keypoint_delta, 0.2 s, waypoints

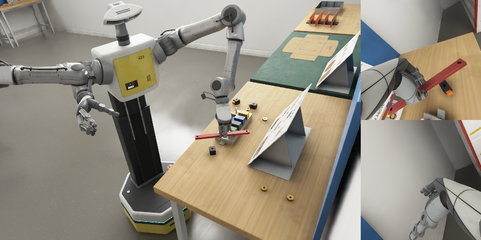R -322 501 760, 84 31 -45, -41 -17 -89, 104, tips 9 -10 133, 25 112 135, 7 113 135, -11 113 131. L 113 820 1021, -1 100 0, -6 0 100, 14, tips 16 -35 134, 25 -65 135, 7 -65 136, -11 -47 60. Base. Camera 935, -6 57 82, 99 11 0

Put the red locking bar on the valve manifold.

R500500500499500500499500500 L522496532499499487504499516t504473489i498514495m498514493r500501500 B500500500
